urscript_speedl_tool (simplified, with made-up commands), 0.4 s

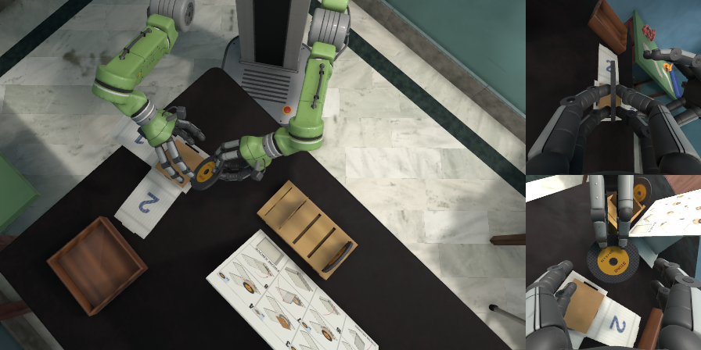R -178 932 232, 54 71 -46, -8 -50 -86, 116, tips 19 -66 146, 18 66 147, -18 66 147, -18 -67 146. L -105 957 211, -84 50 -22, -54 -71 46, 1, tips 18 8 147, 18 -9 147, -18 -9 147, -18 9 146. Base. Camera 1951, 1 98 19, 100 -1 0

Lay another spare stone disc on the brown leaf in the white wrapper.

right: speedl(in_tool([0.001, 0.000, 0.007, 0.00, 0.01, 0.00]), a=5)
right: rq_move(20)
right: set_thumb([0.000, 0.000, 0.000])
right: set_index([0.000, 0.000, 0.000])
right: set_middle([0.000, 0.000, 0.000])
right: set_ring([0.000, 0.000, 0.000])
left: speedl(in_tool([0.001, 0.001, 0.001, 0.00, 0.00, 0.00]), a=5)
left: rq_move(255)
left: set_thumb([0.000, 0.000, 0.000])
left: set_index([0.000, 0.000, 0.000])
left: set_middle([0.000, 0.000, 0.000])
left: set_ring([0.000, 0.000, 0.000])
set_base([0.000, 0.000, 0.000])
